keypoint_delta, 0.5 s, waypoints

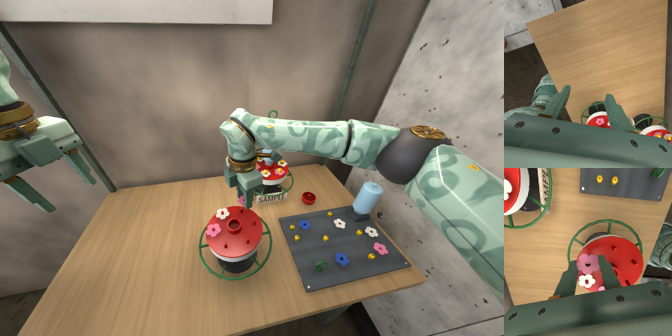R -21 363 323, 0 100 1, 50 1 -87, 36. L -339 224 219, 0 100 1, 31 -1 95, 60. Base. Head 0 38. Camera 541, 0 61 79, 100 0 0

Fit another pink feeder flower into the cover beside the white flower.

R491519495514500468480499529 L500501500500499501501499501 B500500500 E499500
